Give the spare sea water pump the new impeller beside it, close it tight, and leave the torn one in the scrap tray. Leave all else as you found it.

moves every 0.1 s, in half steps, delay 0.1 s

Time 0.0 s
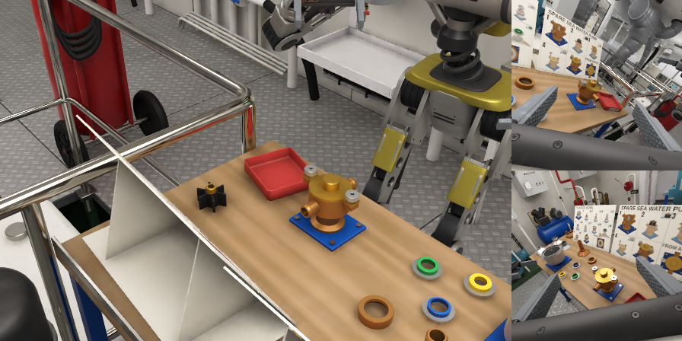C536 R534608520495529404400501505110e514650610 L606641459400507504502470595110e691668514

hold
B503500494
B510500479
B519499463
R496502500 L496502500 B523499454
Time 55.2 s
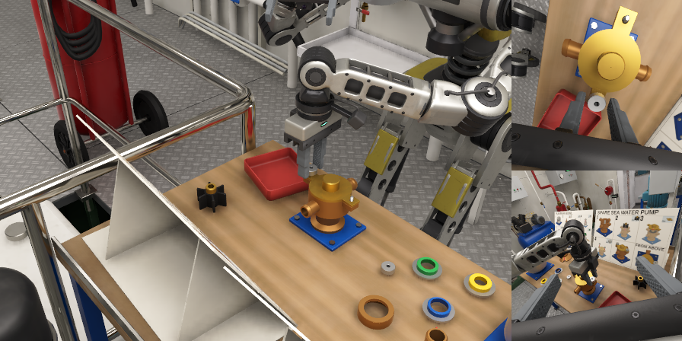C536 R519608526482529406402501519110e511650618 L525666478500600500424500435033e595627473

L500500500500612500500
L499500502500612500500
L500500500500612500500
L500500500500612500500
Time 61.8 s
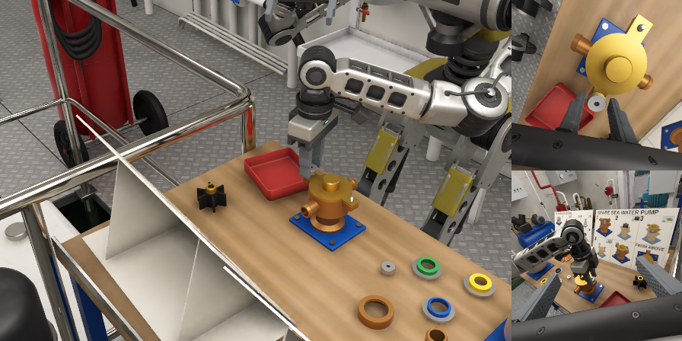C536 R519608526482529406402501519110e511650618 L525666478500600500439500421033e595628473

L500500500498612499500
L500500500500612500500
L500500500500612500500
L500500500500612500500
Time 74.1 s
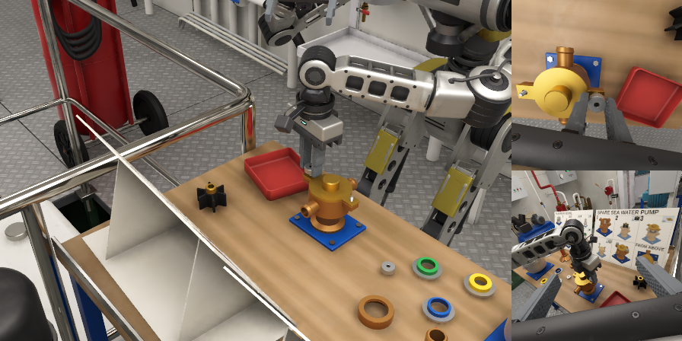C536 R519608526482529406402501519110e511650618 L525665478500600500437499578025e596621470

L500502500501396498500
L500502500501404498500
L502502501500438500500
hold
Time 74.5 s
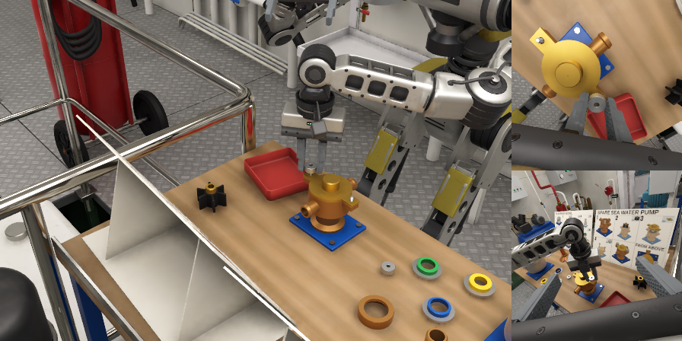C536 R519608526482529406402501519110e511650618 L524665478500600501401500514025e595622471

L500500500
hold
L500498500
L500492500
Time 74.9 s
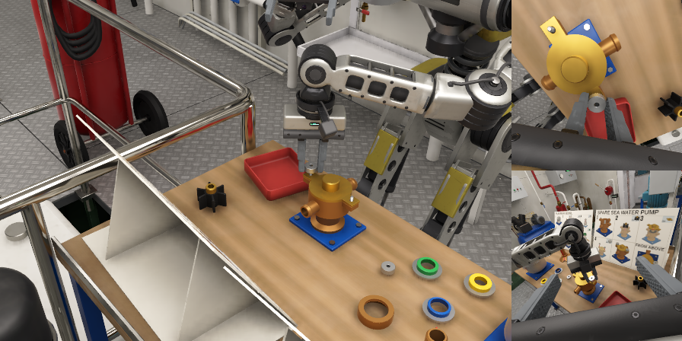C536 R519608526482529406402501519110e511650618 L525665478500600500400500504025e596623471

L500486500
L500482500
L500484500
L500490500
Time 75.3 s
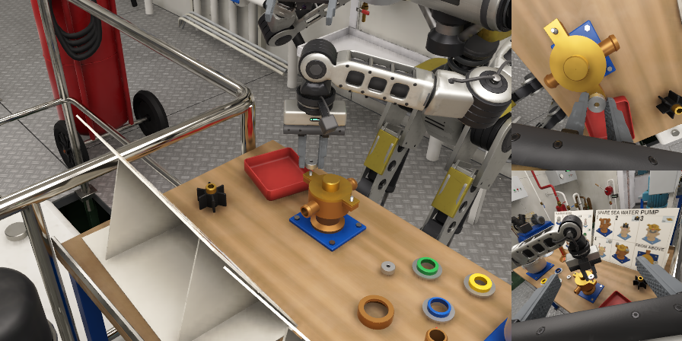C536 R519608526482529406402501519110e511650618 L525662478499600500400499504025e595621471

hold
hold
L505490487
L511482469500502500500
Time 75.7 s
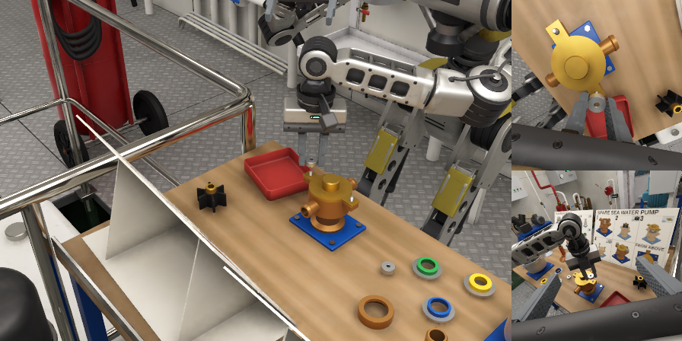C536 R519608526482529406402501519110e511650618 L525661477500600500400500504025e596620470

L521482443500506500500e519494483
L532488421498510499500
L536494410500510500500
L535500407500510500500
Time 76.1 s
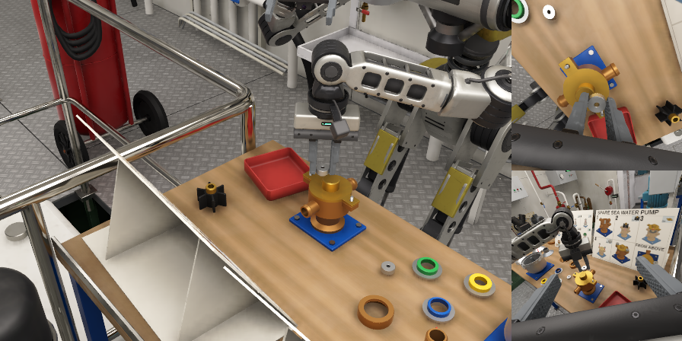C536 R519608526482529406402501519110e511650618 L530658464500600500400500509025e599619467

L533516411500510500500
L533532415498510499500
L529554429498512499500
L521572443500512500500
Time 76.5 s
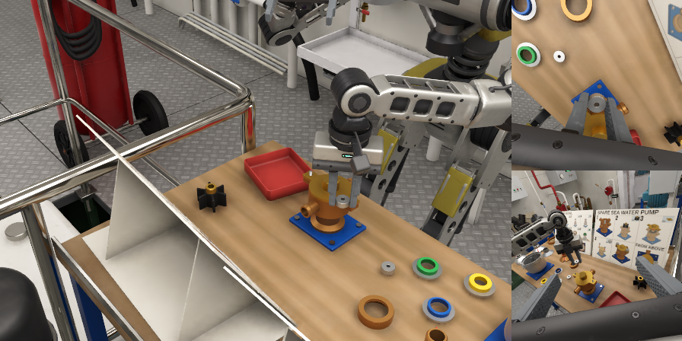C536 R519608526482529406402501519110e511650618 L538665444500600500402500518025e607619462

L514588460500512500500
L510592476499512502500
L504582489497510501500
L503568495500506500500
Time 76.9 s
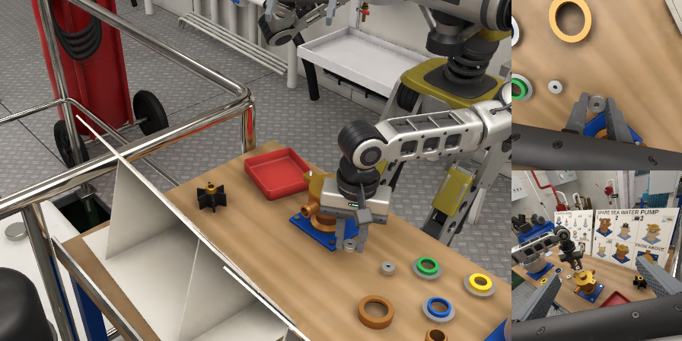C536 R519608526482529406402501519110e511650618 L540681438500600500403500525025e608624463

L500548500500504500500
L500532500
L500516500
L500506500
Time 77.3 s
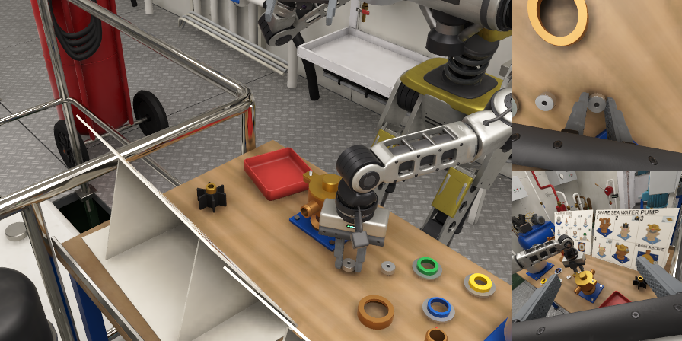C536 R519608526482529406402501519110e511650618 L540691438500600500404500528025e607629465

hold
hold
L500502500500500500514
hold
hold
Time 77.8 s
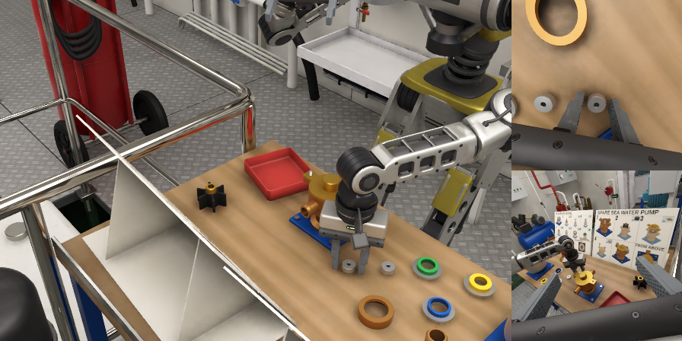C536 R519608526482529406402501519110e511650618 L540691438500600500404500528039e607629465

hold
L500490500
L500472500499504502500
L500452500493510508500
L499442502488520514500
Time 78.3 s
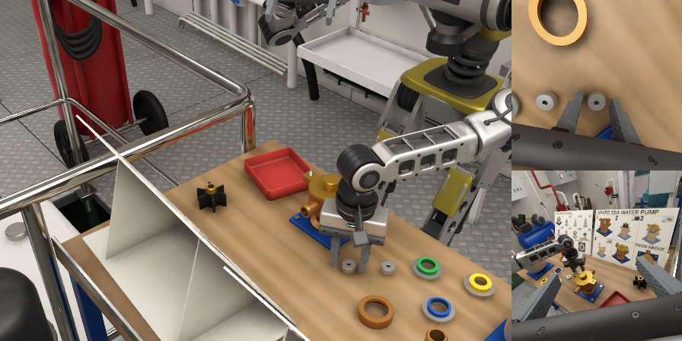C536 R519608526482529406402501519110e511650618 L540689438500600500404500529039e607628464

L499440502486528517503
L500442504486530517500
L499444506484530519500
L498448508484530519500
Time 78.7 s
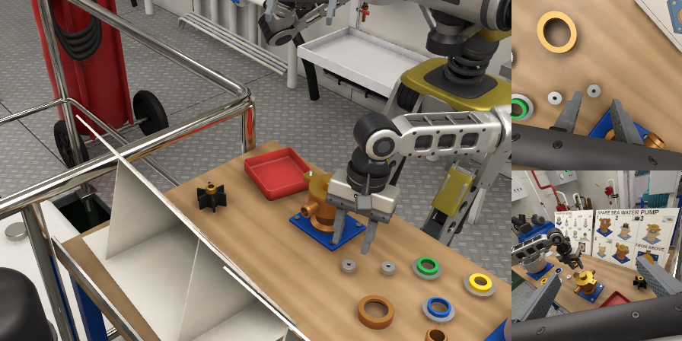C536 R519608526482529406402501519110e511650618 L540676438487599490412493546042e618625459

L497452510483530518500
L496456511483530518500
L495456516484530519503
L493452524486530517500
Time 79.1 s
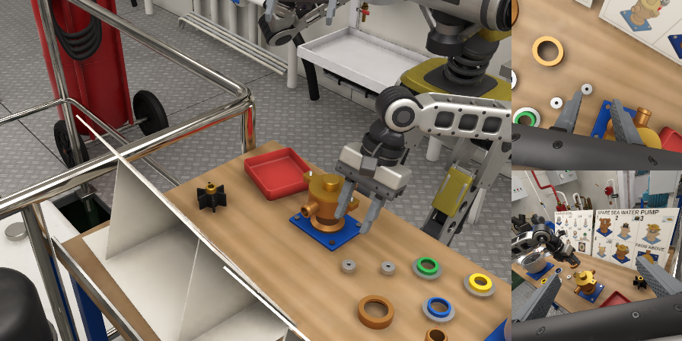C536 R519608526482529406402501519110e511650618 L539664441468593482428489568043e629623455

L491452536486530517500
L487458546484530519500
L486472552484528519500
L482488559484530519500
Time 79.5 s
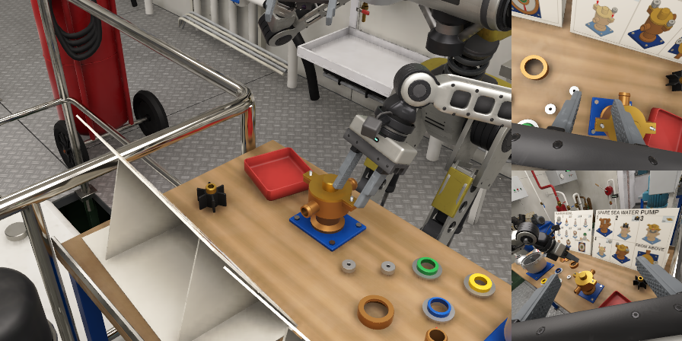C536 R519608526482529406402501519110e511650618 L537655449452585481446489584045e635622454

L482498559484530519503
L484504555483530518500
L487512550483530518500
L486522548484530519500
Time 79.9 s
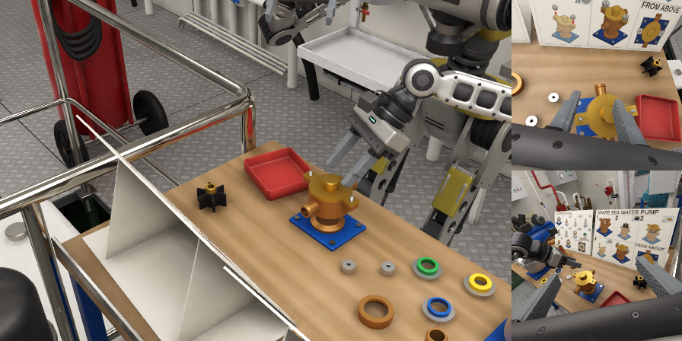C536 R519608526482529406402501519110e511650618 L534654461437576483468495594048e638626455

L490530538488524516500
L495534520492516509500
L498534508495510504500
L499532502
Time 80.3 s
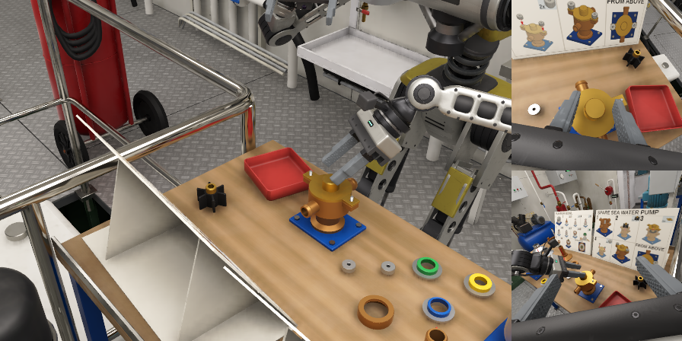C536 R519608526482529406402501519110e511650618 L532660468428568487482500598048e641629456

L500526500
L500516500
L500506500
hold
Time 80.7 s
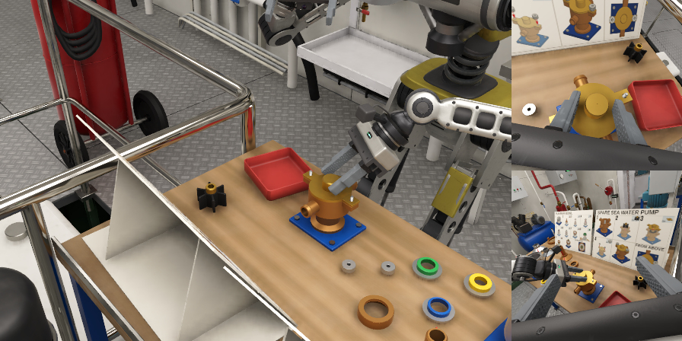C536 R519608526482529406402501519110e511650618 L532665468427568488484500599048e642632457

L500500500500500500460
L500500500500500500460
L500500500500500500464
hold
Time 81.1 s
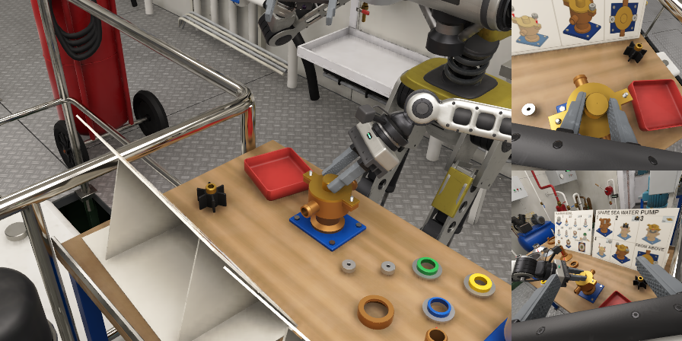C536 R519608526482529406402501519110e511650618 L532666468427568488484500599032e642632457

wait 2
L500486500
L500474500
L498464499
L500466500499500502500
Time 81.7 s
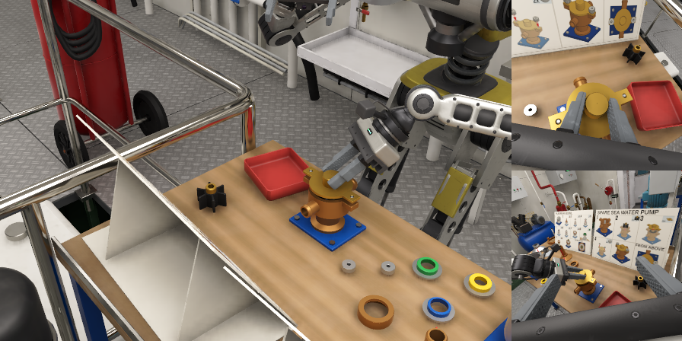C536 R519608526482529406402501519110e511650618 L532662468428568488484500599032e641631456

L500478500
hold
hold
L491498483500502500500
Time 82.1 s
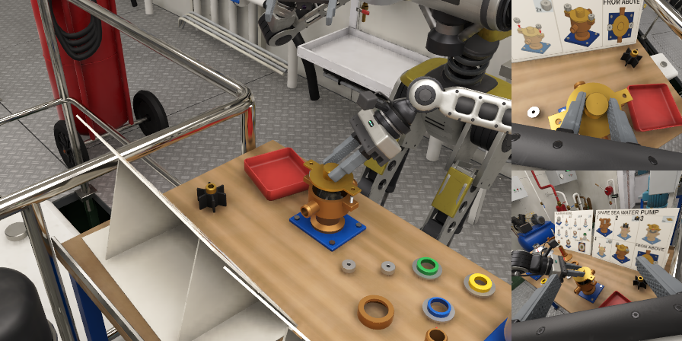C536 R519608526482529406402501519110e511650618 L532659468427568488484500599032e641629456

L482498464500506500500
L467498441499510502500
L458500425499512502500
L453502417500512500500
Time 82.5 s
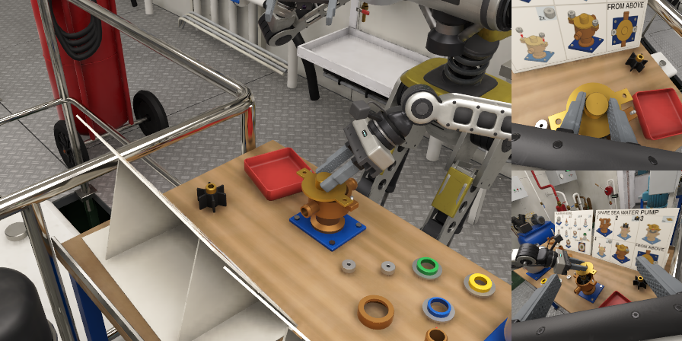C536 R519608526482529406402501519110e511650618 L527659459427567492490501599032e639628456

L455512418500514500500
L460532426499516502500
L465556436499516502500
L474578453500518500500
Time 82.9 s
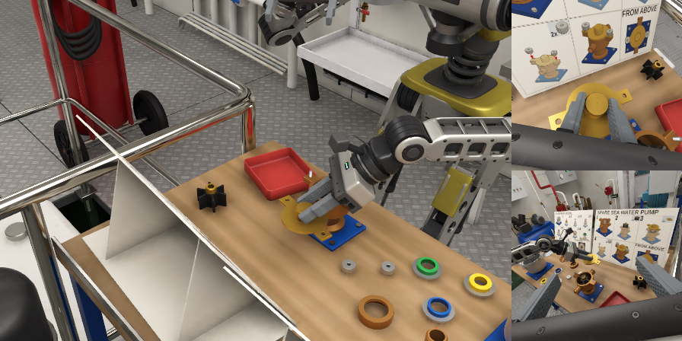C536 R519608526482529406402501519110e511650618 L517664442426567501501500600032e630628457

L483588469500518500500
L492586486499514502500
L498572496499510502500
L500552500500506500500
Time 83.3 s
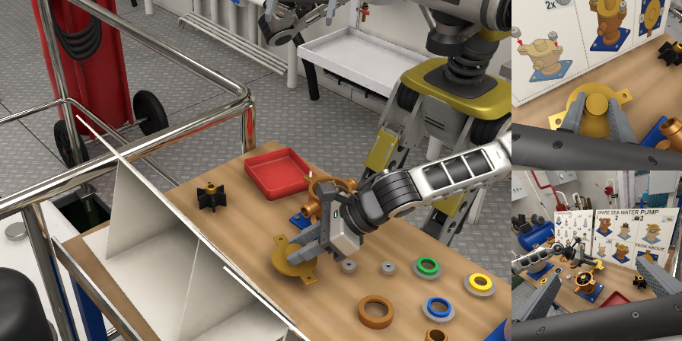C536 R519608526482529406402501519110e511650618 L514684436426567510513500599032e618637463

L500532500
L502516501
L502506501
hold
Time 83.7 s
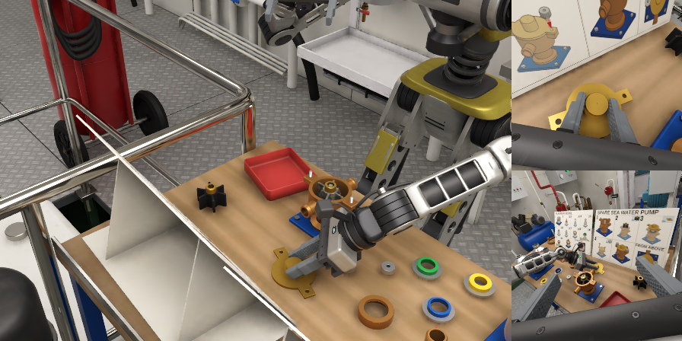C536 R519608526482529406402501519110e511650618 L514688436427567510514500599032e616638465

L500502500
hold
hold
L500502500500502500516
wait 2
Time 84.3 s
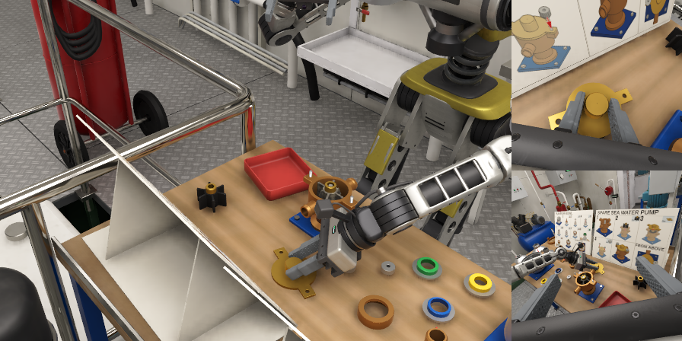C536 R519608526482529406402501519110e511650618 L514689436427568511515500599048e616638465

hold
L500490500
L500470500500498500500
L503442502500494500497
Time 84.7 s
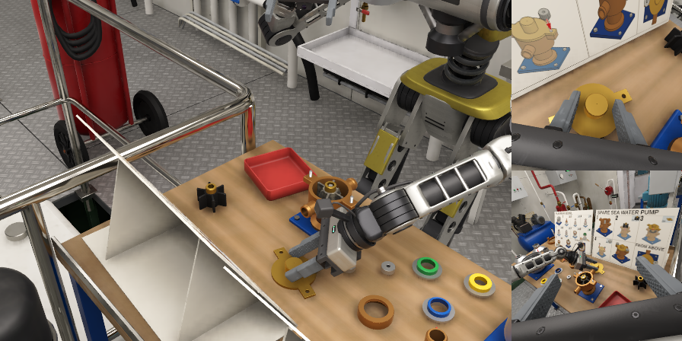C536 R519608526482529406402501519110e511650618 L514687436427567511515500599048e616638465

L505418507500490500500
L511406520500484500497
L521410540500480500500
L534430561502480501500
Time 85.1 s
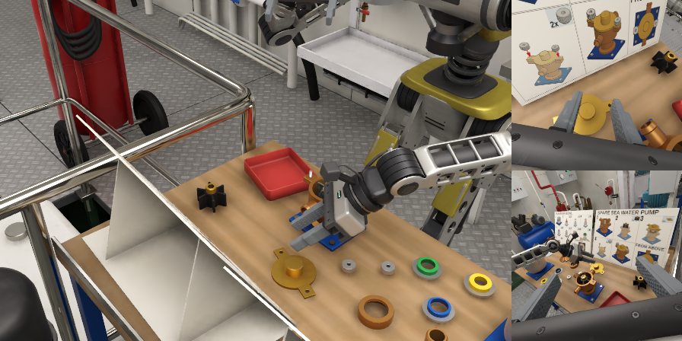C536 R519608526482529406402501519110e511650618 L516667440426567502503501600042e627629458

L543454578502482501500
L548478588502482501496
L551496595502482501500
L546506584502484501500
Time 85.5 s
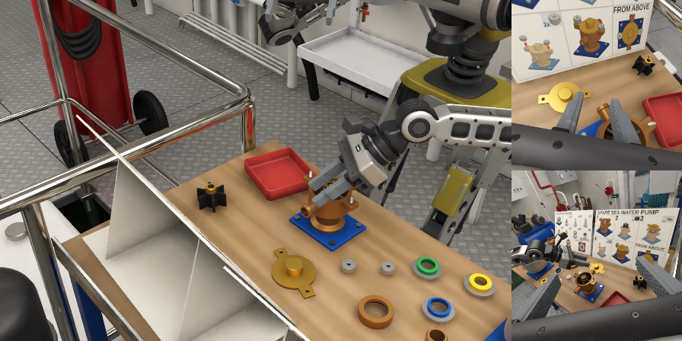C536 R519608526482529406402501519110e511650618 L525661456426567493491501600038e637627455

L534512566500488500500
L521520540501494498500
L508530518
L501528505501500498497
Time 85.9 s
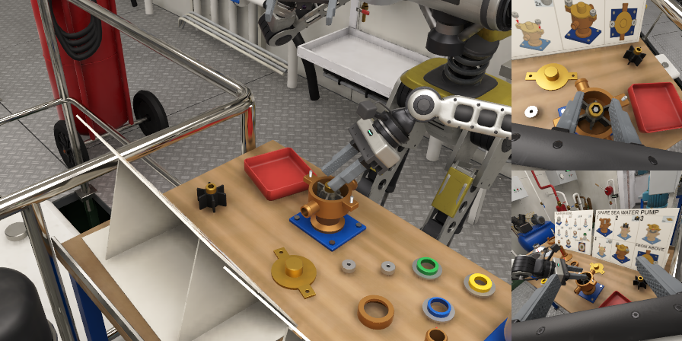C536 R519608526482529406402501519110e511650618 L532664468427567487484501599038e642630456

L500516500500500500497
L500506500
hold
hold
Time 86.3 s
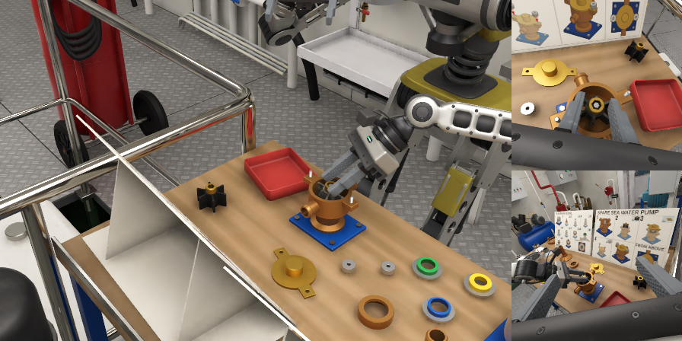C536 R519608526482529406402501519110e511650618 L532667468427567487484501599035e642632457

L500500500500500500496
hold
L500500500500500500496
hold
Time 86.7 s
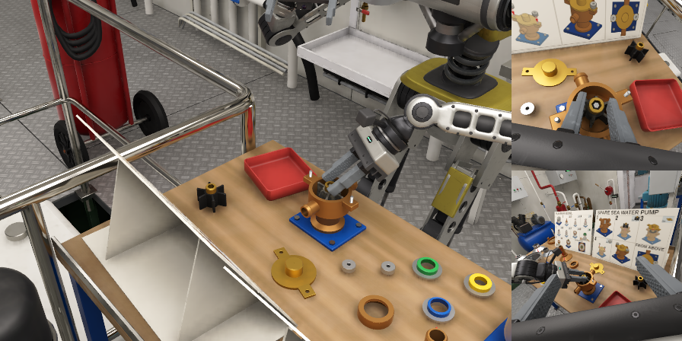C536 R519608526482529406402501519110e511650618 L532667468427567487484501599027e642632457

L500500500500500500496
hold
L500500500500500500496
hold
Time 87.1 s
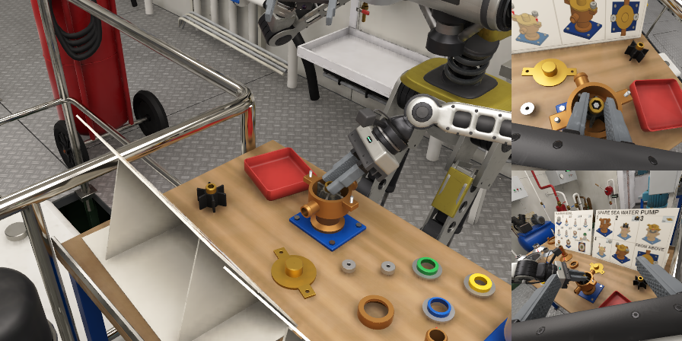C536 R519608526482529406402501519110e511650618 L532667468427567487484501599022e642632457

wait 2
L500484500500500500496
L500468500
L500456500
L500452500e496474491
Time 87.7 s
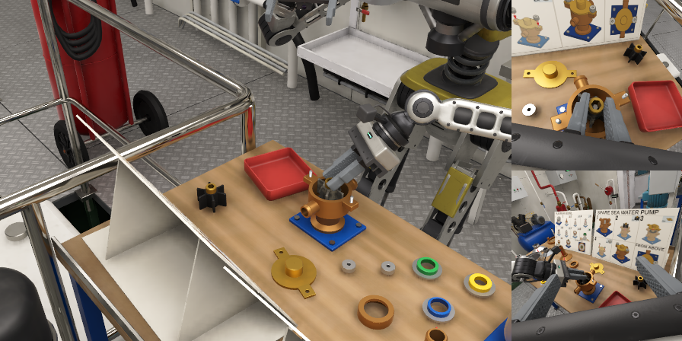C536 R519608526482529406402501519110e511650618 L532664468427567487484501599022e642631456

L500456500
L500464500
L500480500
hold
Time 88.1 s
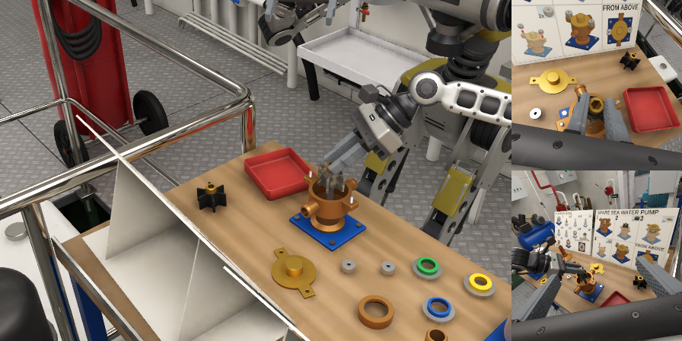C536 R519608526482529406402501519110e511650618 L532654468427567487484501599022e641626455

hold
L490494517500502500500
L478490538500504500500
L463490564500512500500
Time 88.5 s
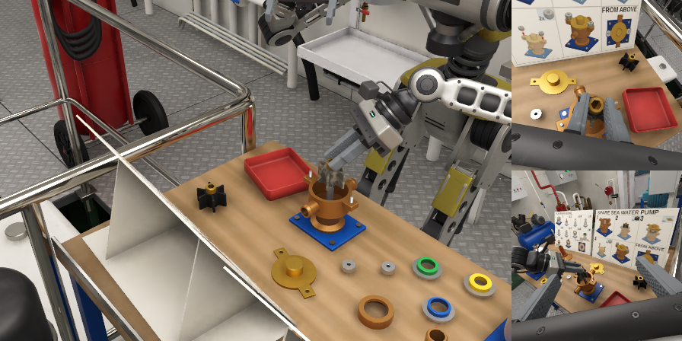C536 R519608526482529406402501519110e511650618 L531654469427567488484500599022e640626455

L454494584500518500500
L449498593500520500500
L448504594500520500500e426508520
L449516593500520500500e430512524
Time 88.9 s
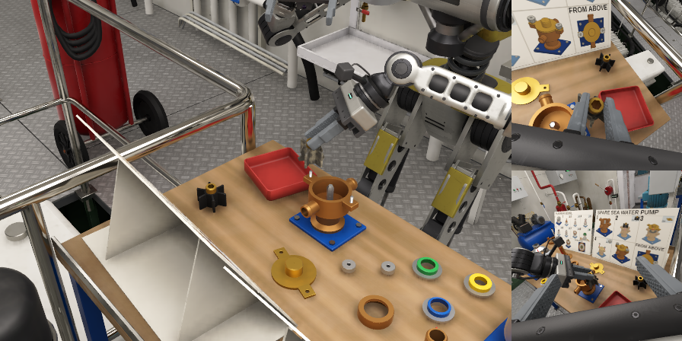C536 R519608526482529406402501519110e511650618 L522653486426567496495501600022e627629457

L452534588502520501500e439522529
L462560570502520501500e459530527
L471576550499520502500
L484570528500516500500
